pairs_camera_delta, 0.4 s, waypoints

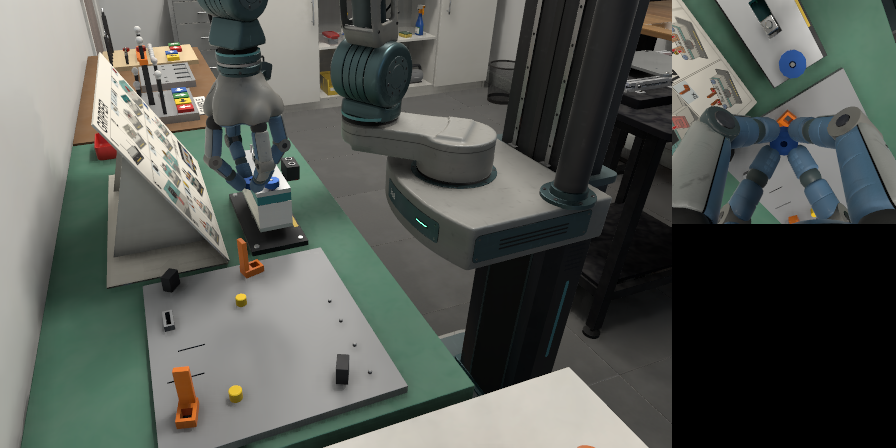R -129 -71 785, 1 85 52, 54 43 -72, 18, tips 0 -19 156, 19 0 156, 0 18 157, -19 0 156. Base. Camera 1359, -1 -85 -53

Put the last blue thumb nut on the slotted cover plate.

position x=-16 y=-57 z=+88 rotation rx=-0.1 ry=-25.3 rz=-15.7 grip=-15 thumb thumb_x=+0 thumb_y=+13 thumb_z=-6 index index_x=-20 index_y=+0 index_z=-11 middle middle_x=+0 middle_y=-21 middle_z=-12 ring ring_x=+20 ring_y=+0 ring_z=-11 | base forward=+0 left=+0 turn_left=+0.0
